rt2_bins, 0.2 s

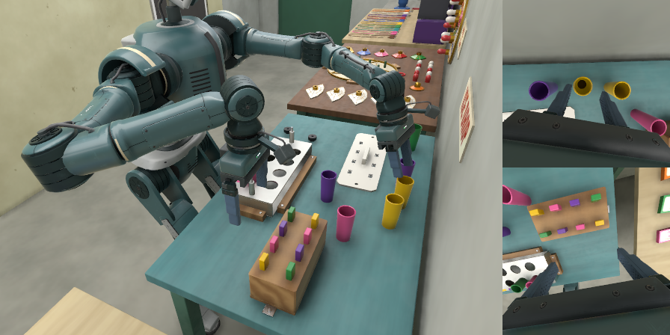R 400 -336 204, 0 0 -100, 1 -100 0, 110. L 660 5 126, 35 -9 -93, -27 -96 0, 53. Base. Camera 645 -785 627, -38 73 -57, 90 43 -5

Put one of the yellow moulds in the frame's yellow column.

0 128 128 128 128 128 128 0 135 129 121 128 127 127 132 128 128 128
